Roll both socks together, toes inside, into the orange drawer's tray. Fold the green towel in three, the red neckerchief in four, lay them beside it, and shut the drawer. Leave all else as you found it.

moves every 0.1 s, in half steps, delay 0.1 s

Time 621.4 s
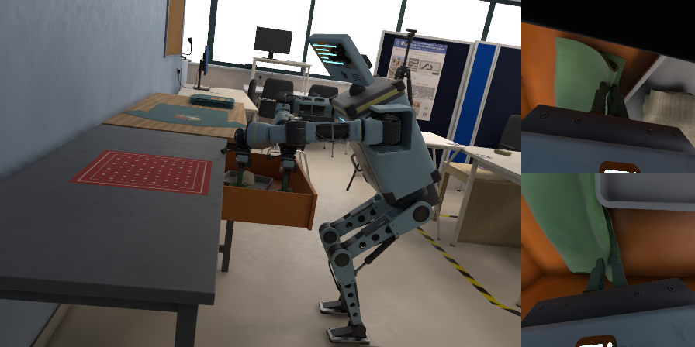C516 R544648696501595469497531595019e536561781 L491646690501595469496531595016e543574655

hold
R501486504e501484504 L499488506
R501464512e503468515 L498464516
R499440520e506456527 L499440520
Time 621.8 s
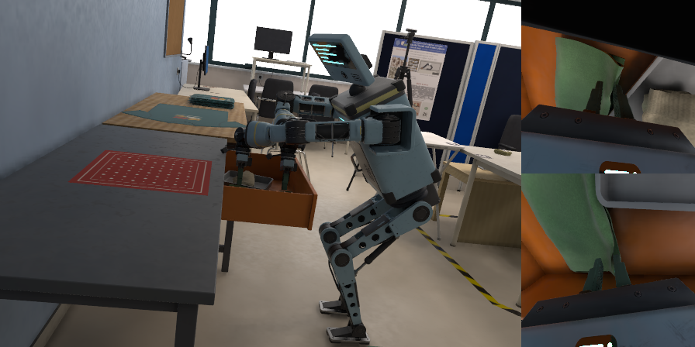C516 R544646696501595469497531595020e536560781 L491644691501595469496531595020e543573656

R498428523500498500500e510450532 L500428514502502499500
R493422526504492502500e512442528 L500422507505508497500
R486418529509482506500e513436523 L501418502509518496500e488448467
R481422529514474507500 L505422497513526494500e488448457
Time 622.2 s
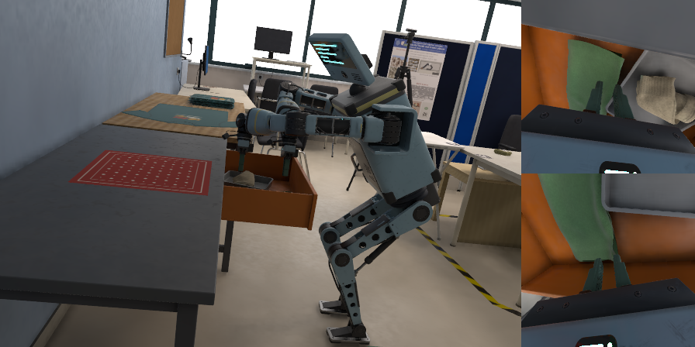C516 R543630702501596471492529595020e538548787 L491628694501596472501528596020e542565655

R476428526516470509500 L504428495514528493500
R475438524514470507500 L504438495514530493500
R472442526514468507500 L502442496514532493500
R468442528513468506503 L502442492513532494503
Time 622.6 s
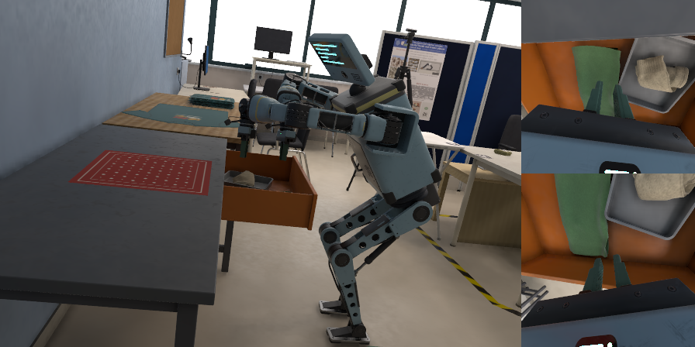C516 R537615708501598481469518593020e541537790 L492613693500598482524517595020e540556645

R463438532513468506500 L501440483511534495500
R459438532511466505500e514470510 L495438472511534498500
R453438534511466505500 L493440457511532498500
R447440536511466505503 L490442442509534496503
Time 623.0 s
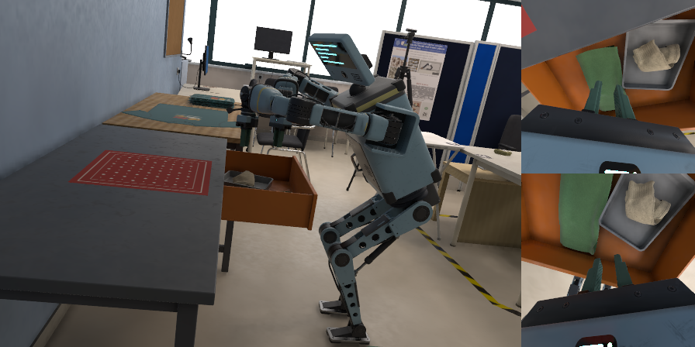C516 R529601715500599490446509584023e544531793 L491599689500600491548508587023e540550636

R445444537511466502500 L489444433508534497500
R444448535508466502500 L489448430508534497500e513474443
R442452536508466502500 L490452427506534498500
R441458537507464503504 L489458430504534499504
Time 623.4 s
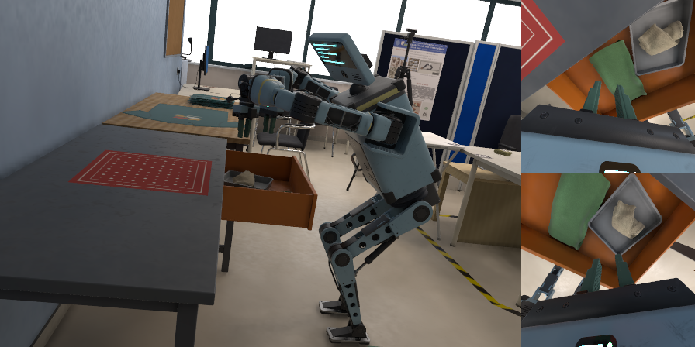C516 R517589723501600497426503567026e546528795 L489587674500600497569502572026e543545623

R444464538505464504500 L491464436504534499500
R445470540504464502500 L493468447502534499500
R446474538503464501500e502498499 L496472455500536500500
R449478539501466502504 L496478462500536500504
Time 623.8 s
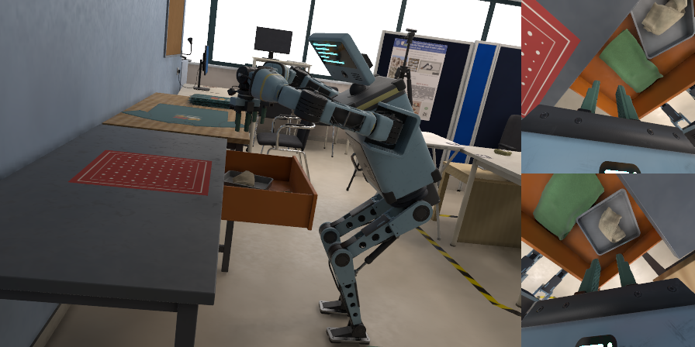C516 R504582731500600500411501545030e546528795 L488579661500600500586500551030e545542614

R449478539501464502500 L497480463500536500500
R451482538501464502500 L496482469498534501500e510488483
R452486540501464502500 L497486471498534501500e507486488
R452488540501464502504 L499488474500536500504
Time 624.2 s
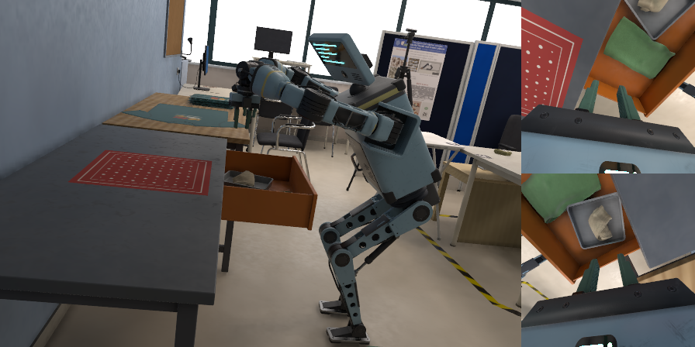C516 R493577740500600500402500519034e546528795 L487575653499600500597501526034e547540610

R453492541501466502500 L499492477499536498500
R462492530501474502500e498498494 L499492484500528500500
R484500516501486502500 L500500493
hold
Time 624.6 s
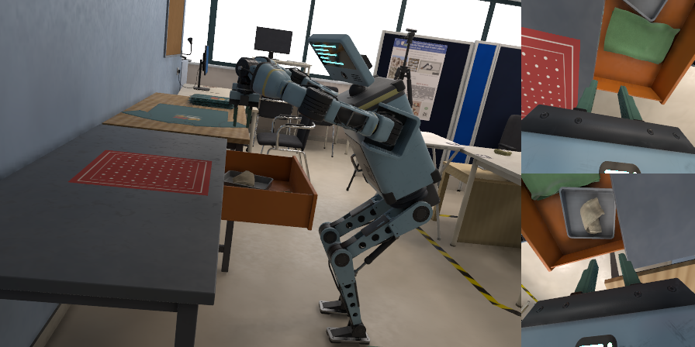C516 R484576747500600500400500497038e545530794 L487573649500600500600500504038e548539608

hold
hold
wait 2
B502502500
B503505500
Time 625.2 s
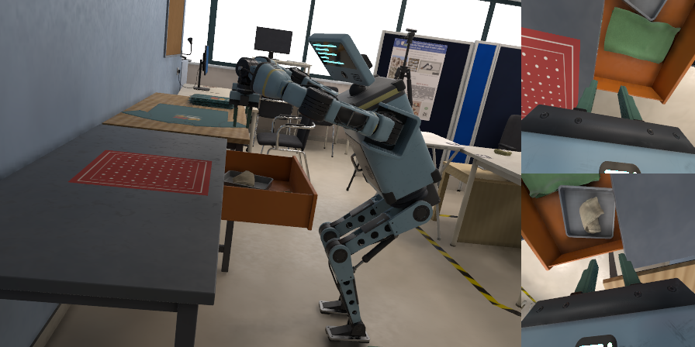C516 R485576747500600500400500496038e545530794 L487574649500600500600500504038e548539608

B505509500
B508513500
B510516501
B512519501
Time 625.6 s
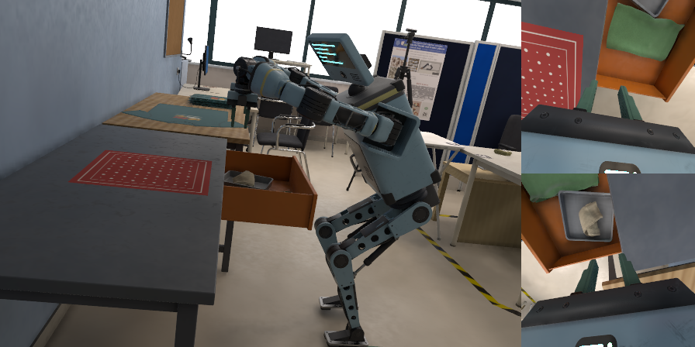C516 R482576743499600500400499496038e543530790 L485573644500600500600500504038e546539604

B513522501
B515526500
B517528500
B519530501
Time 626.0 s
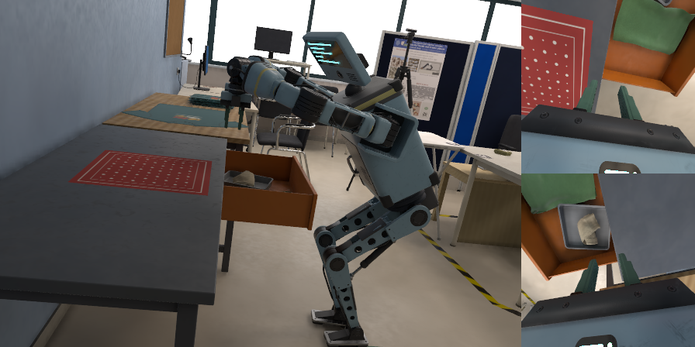C516 R476576732500600500400500496038e537530780 L479574633500600500600500504038e541539594

B520533501
B520534501
B521535501
B522537501
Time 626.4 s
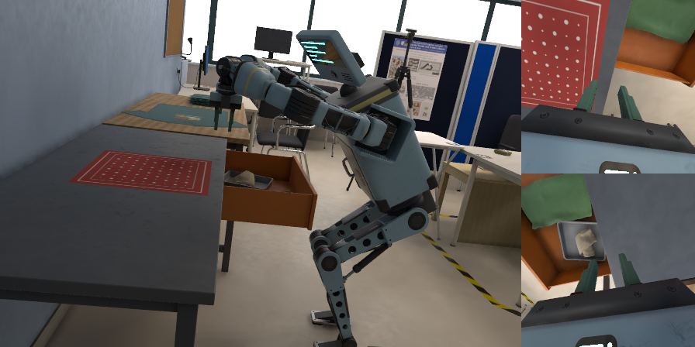C516 R468576716500600500400500496038e529530765 L471574618500600500600500504038e533539579

B523538501
B523538501
B523538501
R500500500 B523538501
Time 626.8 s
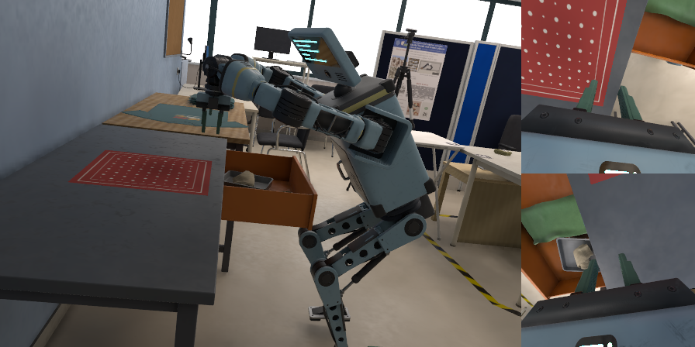C516 R458576699500600500400500495038e519530748 L462574600500600500600500505038e525539562

B522537501
B522537501
B522536501
B521534500
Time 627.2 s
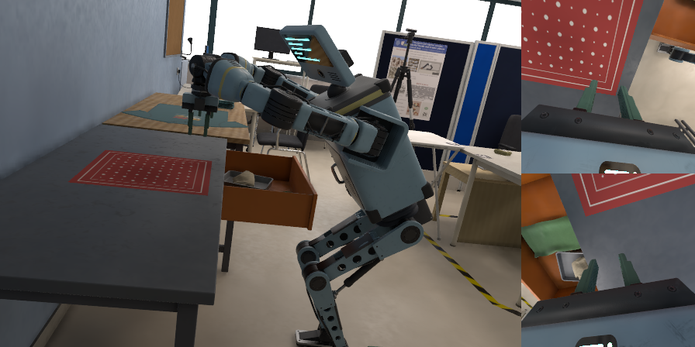C516 R449576681500600500400500495038e510530731 L453574583500600500600500505038e516539545

B519532500
B517529501
B516527501
B515524501
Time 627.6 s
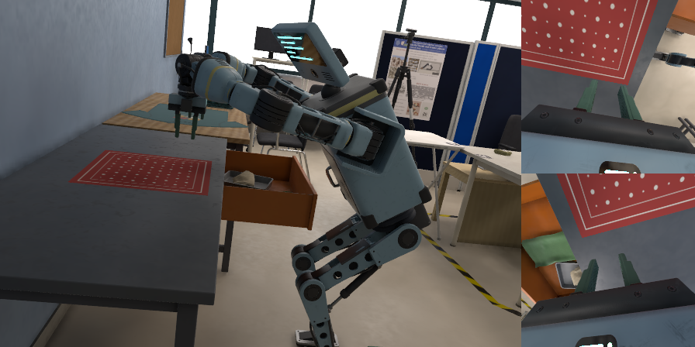C516 R442576667500600500400500495038e502530716 L445574569500600500600500505038e508539530

B513521500
B510517500
B508514500
B507511501
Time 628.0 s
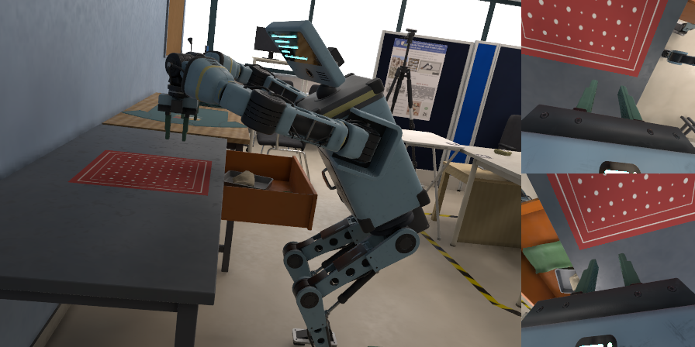C516 R437576658500600500400500495038e497530706 L440574559500600500600500505038e503539520

B505508501
hold
hold
hold
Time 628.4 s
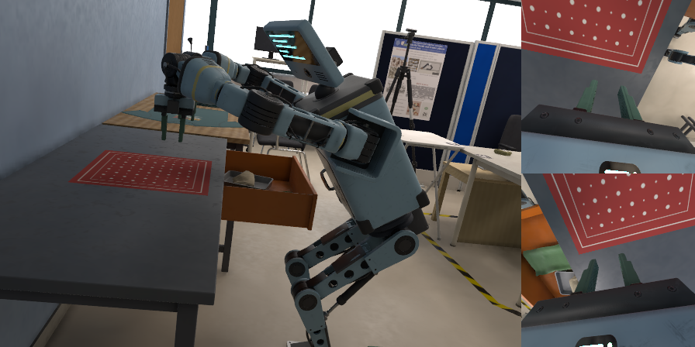C516 R435576655500600500400500495038e495530702 L439574556500600500600500505038e501539516

hold
hold
hold
hold
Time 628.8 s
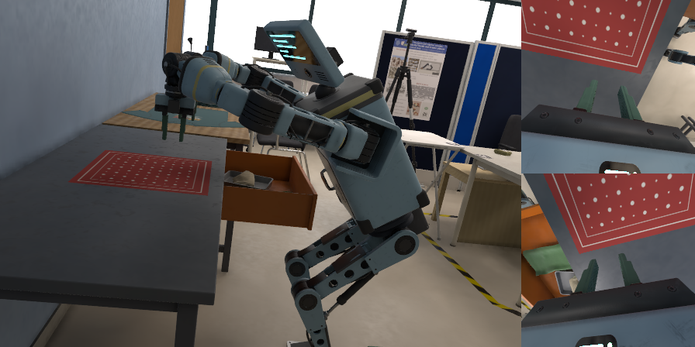C516 R435576655500600500400500495038e495530703 L439574557500600500600500505038e501539516

R496506501500500500492 L497504499
R472532502 L478526500
R449562503 L459550503
R438578505 L447560504500498500500
R441578506500498500500 L447560504500498500500
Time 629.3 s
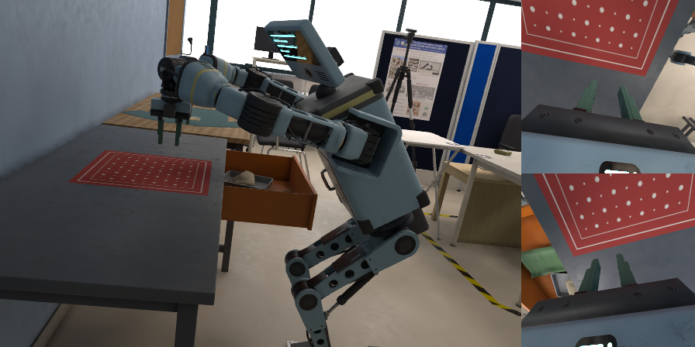C516 R430583655500600500400500495030e492534699 L435579557500600500600500505038e499542520

R446578505 L451558502
R447580504501498502500 L451558502
R459576503e489540455 L453554502500498500500
R471570503 L459548503
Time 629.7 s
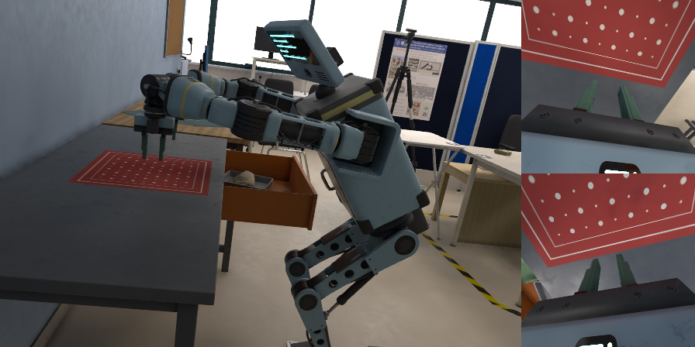C516 R418600656501600500400501493030e487546688 L424592557501600500600499506038e495548531

R478560503 L468540502
R488544501 L484532501
R497528499 L494530499
R499522498 L499528498
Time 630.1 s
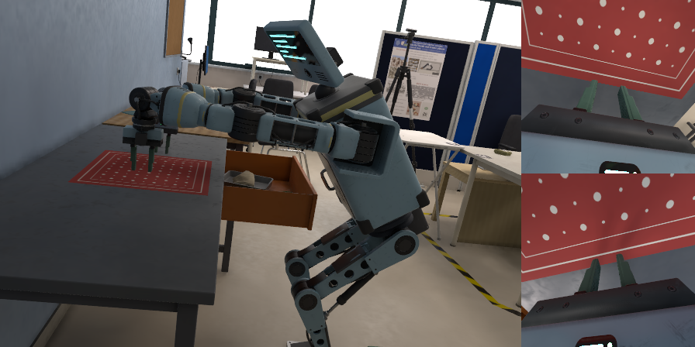C516 R413613657501600500400500493030e486553681 L417601558501600500600499507038e492553545

R500520500 L498524501
L498514501
R500508500
hold
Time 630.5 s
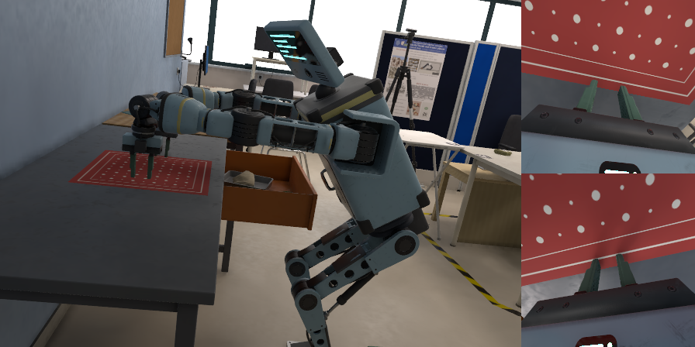C516 R413616657500600500400500493030e486555681 L417606558500600500600500507038e492555545

hold
R500508500500500500492
R499510498500500500483
R499510498 L500500500
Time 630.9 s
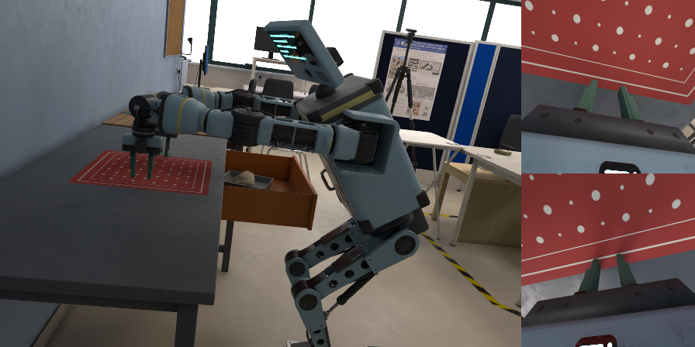C516 R413616657500600500400500493025e486555681 L417606558500600500600500507038e492555545

R499510498500500500487
hold
hold
hold
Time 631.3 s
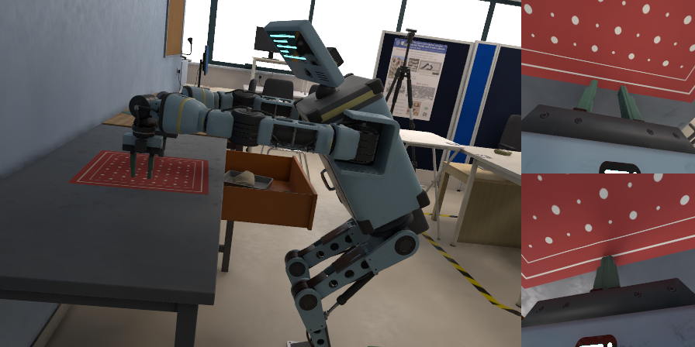C516 R413616656501600500400501493000e485555680 L417606557500600500600500507038e492555544

R497506499 L498504501
R499488498 L498516501
R500470500 L498526501
R499470503 L500528500
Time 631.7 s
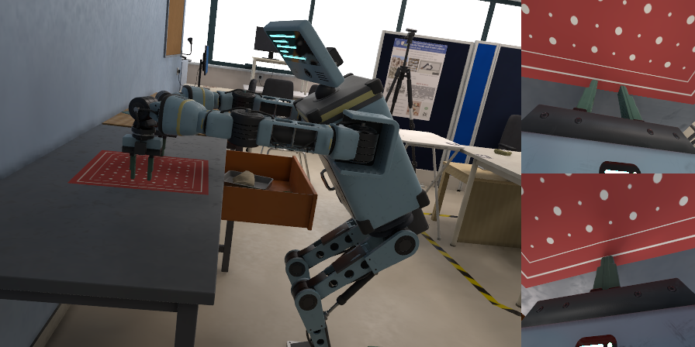C516 R413614656501600500400501493000e485555680 L417608558501600500600499507038e492556544

L500524500
L500524500
R499500498 L500522500
L500514500
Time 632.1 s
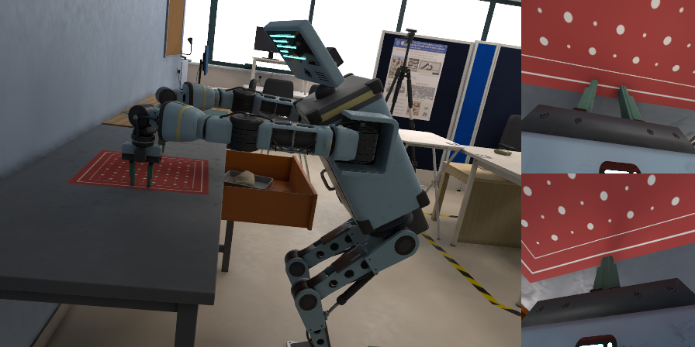C516 R413612656500600500400500493000e486553681 L417613558500600500600500507038e492559544

hold
hold
hold
hold
R500500500500500500510 L502510499500500500495
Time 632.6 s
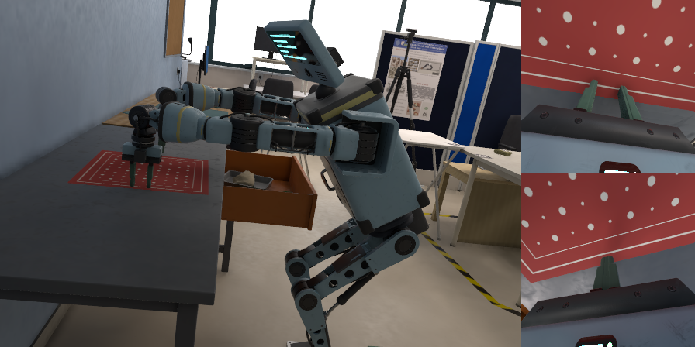C516 R413611656500600500400500493000e486553681 L417614558500600500600500507038e492559544

R500500500500500500508 L500510500
L500510500
hold
R497502499500500500505 L500510500500498500497
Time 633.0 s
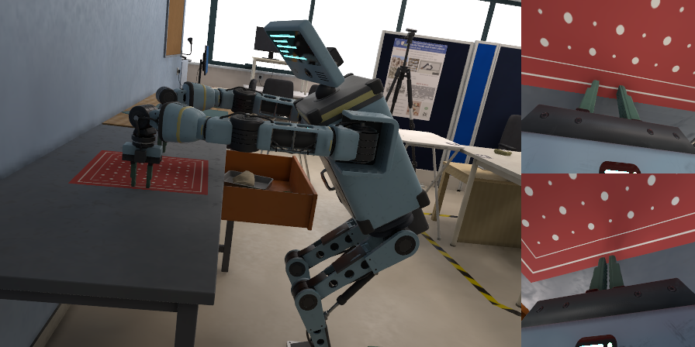C516 R413611656500600500400500493006e486553681 L417614558500600500600500507033e492559544

hold
hold
hold
R500500500500500500505 L498510501500500500496
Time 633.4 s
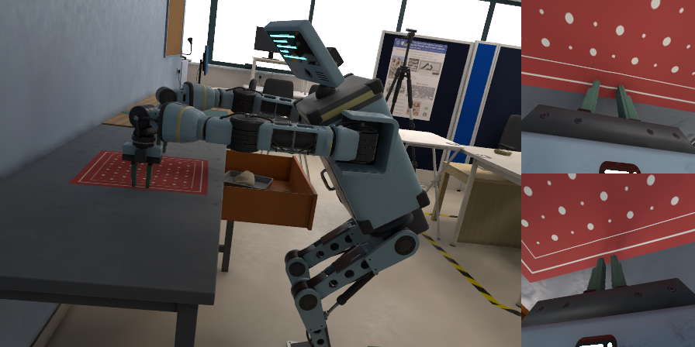C516 R413611656500600500400500493011e486553681 L417614558500600500600500508031e492559543

hold
hold
hold
R497502499500500500506 L498510501500500500496
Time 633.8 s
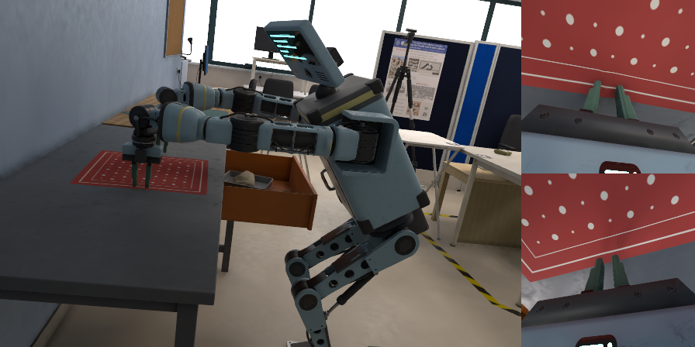C516 R413611656500600500400500493016e486553681 L417614558500600500600500508027e492559544

hold
R500502500
hold
R498500501500500500505 L500510500500500500497
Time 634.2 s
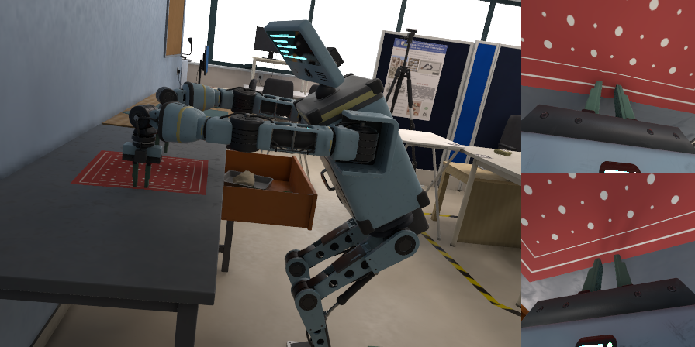C516 R413612656500600500400500493022e486553681 L417614558500600500600500508023e492559544

L498510501500500500497
R499500498
hold
R499502498500500500506 L500510500502500499496
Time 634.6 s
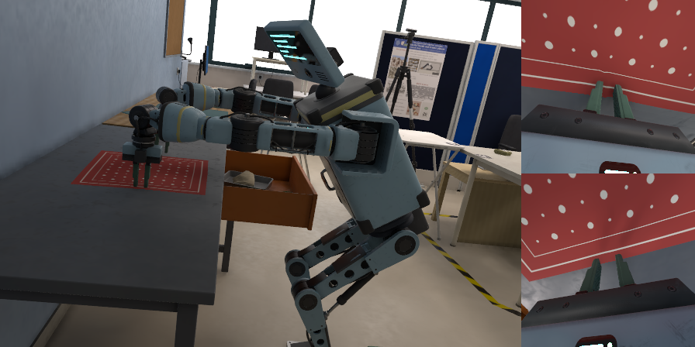C516 R413611656500600500400500493027e486553681 L417614558500600500600500508020e492559544

hold
L500510500500500500500
hold
R498500501500500500505 L500510500500500500496
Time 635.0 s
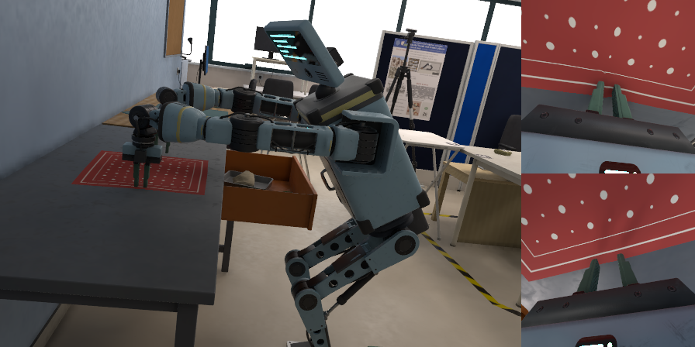C516 R413611656500600500400500493033e486553681 L417614558500600500600500508016e492559544

L499510503
hold
hold
L500510500500500500494
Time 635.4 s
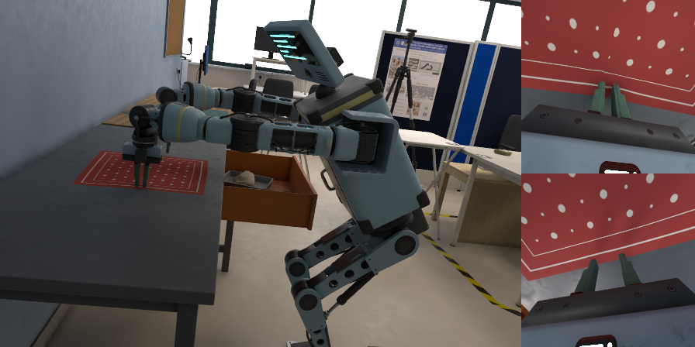C516 R413611656500600500400500493038e486553681 L417614558500600500600500508012e492559544

L500510500500500500494
L500510500500500500495
hold
L499510498
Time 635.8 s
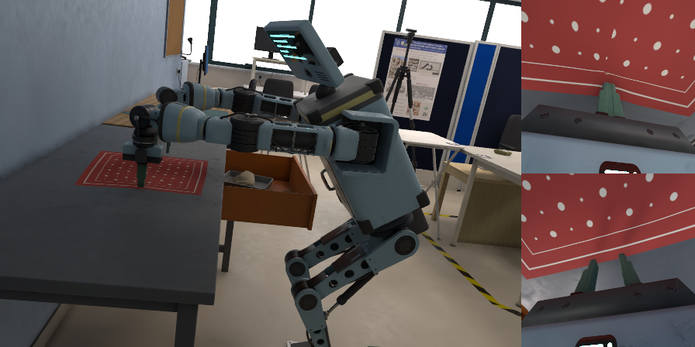C516 R413611656500600500400500493038e486553681 L417614559499600500600501508000e492559543

hold
L499498498
L499476498
L500468500
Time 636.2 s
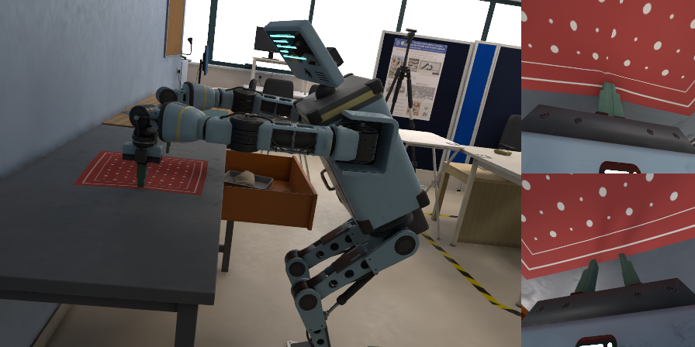C516 R413612656500600500400500493038e486553681 L417613558500600500600500508000e492559543

L500480500
L500494500
hold
hold
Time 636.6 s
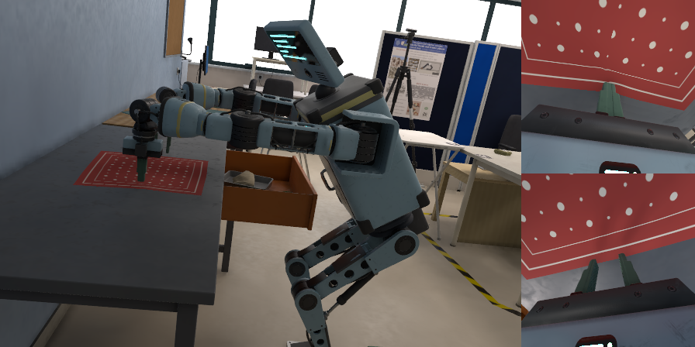C516 R413611656500600500400500493038e486553681 L417609558500600500600500508000e492557543

hold
hold
R502502499
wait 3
R517494501500500500497 L516494502500500500510e502490463
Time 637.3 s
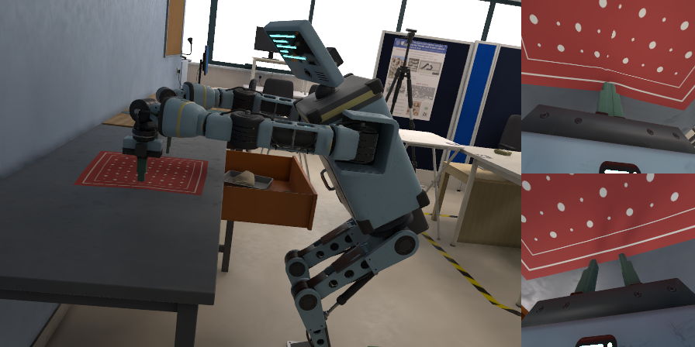C516 R413612656500600500400500493038e486553682 L417609558500600500600500508000e492557543

R534488501 L533488502500502500509
R542482501 L540484499
R545486499499502498500e514474553 L544486502502502499505
R559490501 L558490504
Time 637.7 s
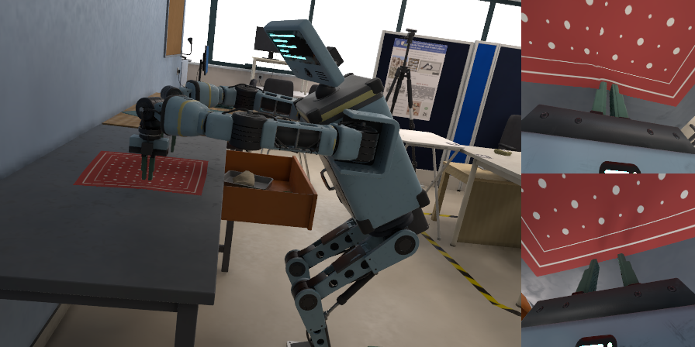C516 R419609656499600500400499493035e487550692 L422607559499600500600501507008e494555532

R576496502499502498495 L575494505502502499507
R585500501499502498500 L583498505e531496424
R586506503499504498500 L584506504499502498507e532498433
R582520503 L580520504499504498500e526506449
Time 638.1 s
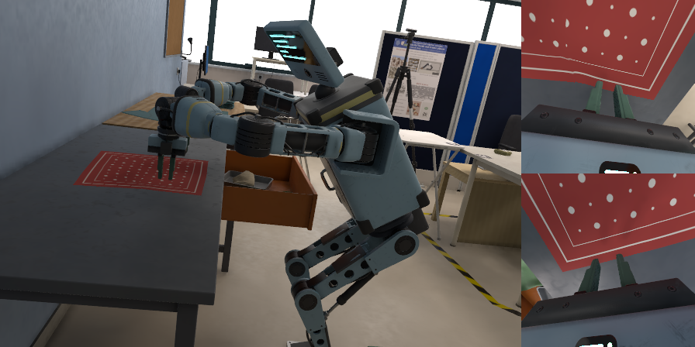C516 R435608656499600500400499495030e492545706 L437606560499600500600501505021e500555515

R570530501 L568530505
R542530501 L541530504
R513524501501502497497 L513524501
R500520500502502499497 L500520500
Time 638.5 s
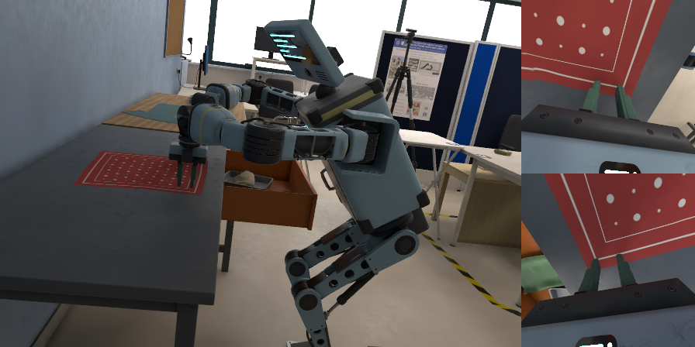C516 R449613657499600500400499496030e497545716 L451611561499600499600501504028e505557506

R499518498500500500500 L500518500
R500510500 L500510500
hold
hold
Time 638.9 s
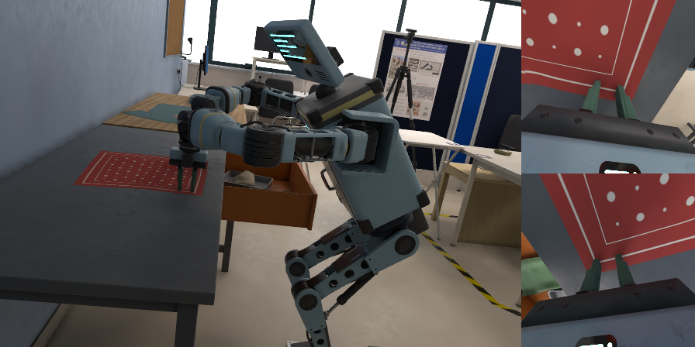C516 R449616657500600500400500497027e496547715 L451614561500600500600500504028e505559506

hold
R500508500
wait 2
R517508501 L514504500
R534508501e509492518 L532504500
R543508503 L539504500
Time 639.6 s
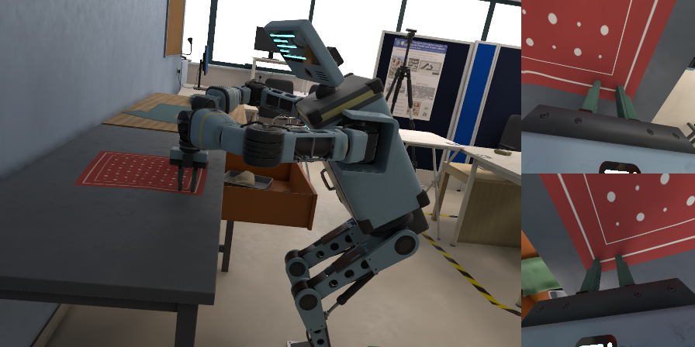C516 R450616656500600500400500497027e497547716 L452614561500600500600500504028e505559505

R543508503 L539504500
R541510504 L539504500e514496481
R541510504 L540504502e514494481
R543510503 L539504500
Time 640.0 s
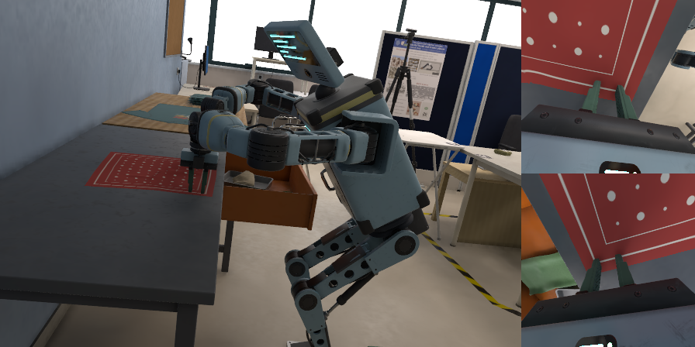C516 R459616657500600500400500497027e499545720 L461614561500600500600500504028e508559501

R543510503 L539504500
R543510503 L539504500
R540510502 L534504501
R526510502 L522504500
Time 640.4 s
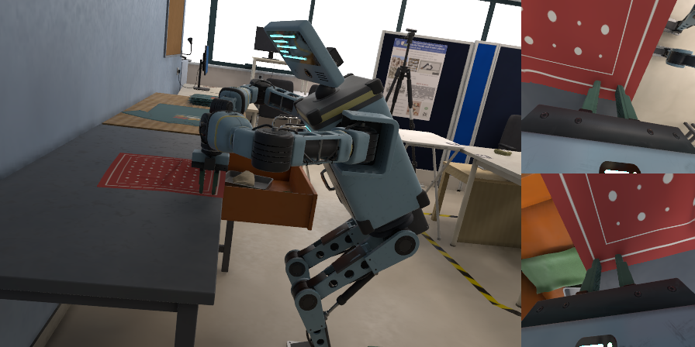C516 R468615657499600500400499497027e502545724 L469614561500600500600500504028e511559497

hold
R503510501 L503504501
hold
hold
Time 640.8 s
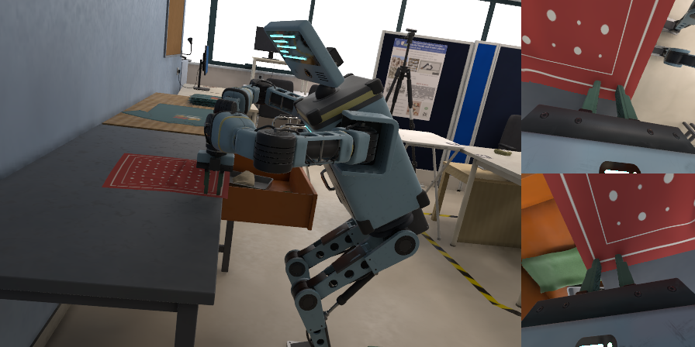C516 R471615657500600500400500497027e503545725 L472614561500600500600500504028e512559496

hold
R503510501 L504504499
R506508501 L510502501
R506498501 L508492502
R501486502501500502512 L502480499501500502511
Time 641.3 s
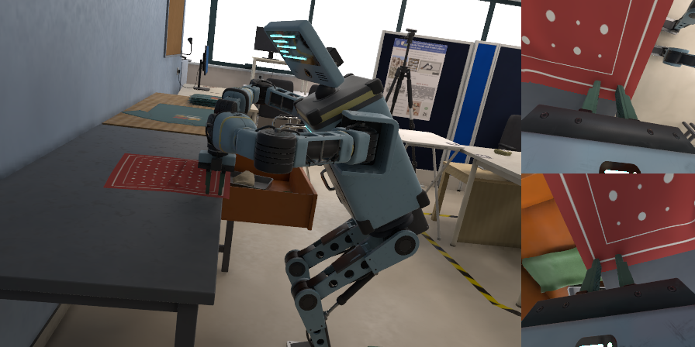C516 R472615657500600500400500497027e503545725 L473614561500600499600500504028e512559496

R493474504499500513500 L497474495501500512500
R489466505498500523515e518476517 L496474491500500522520
R488466508498500526500 L497474488499500527500
R487468506500500524500 L497478488501500526500
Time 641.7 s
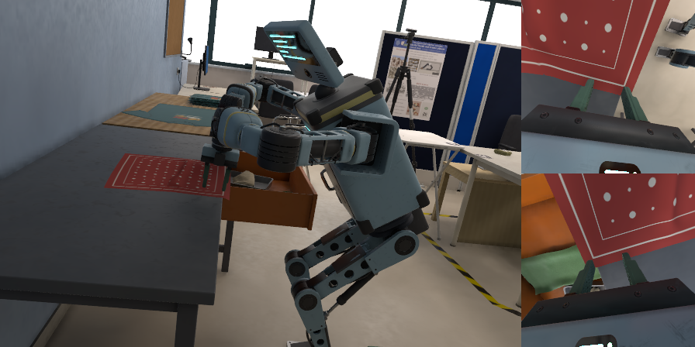C516 R470610658488599499401488497050e505542727 L473609560489599500599511504050e514557493

R492480506501500516500 L496486493500500514500
L497496499499500506500
L498500501
hold
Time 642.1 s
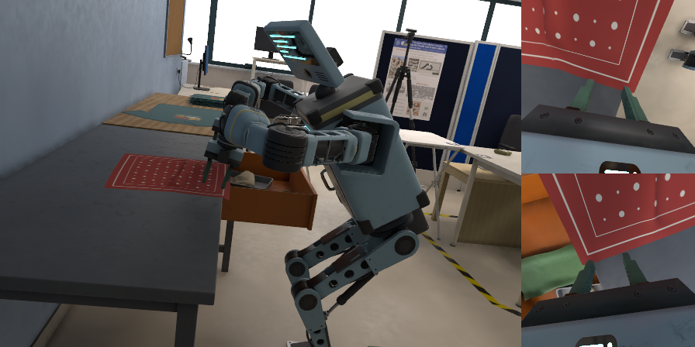C516 R469606659479598500402479497050e508540730 L472606559479598499598521504050e517556490

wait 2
B499500500
B490500499
B475500498
B462501497
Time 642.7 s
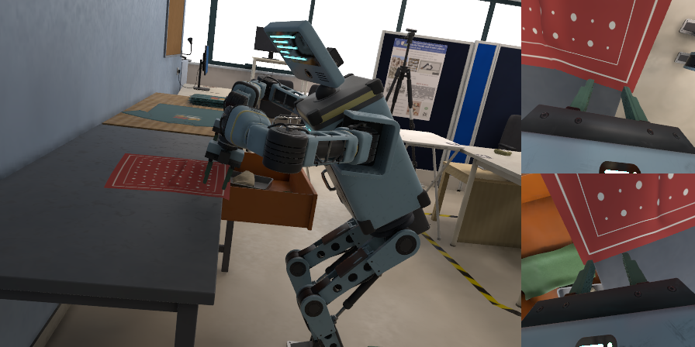C516 R471607659480598500402480497050e509540730 L474607559479598499598521503050e518556490

B456501496
B459501496
B472500497
hold
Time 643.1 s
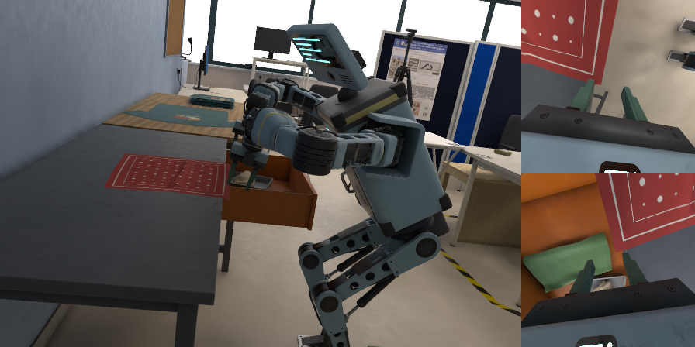C516 R491606661479598500402479498050e528540731 L493606561479598499598521502050e534556492

hold
R492504498499500498500
hold
R504498499
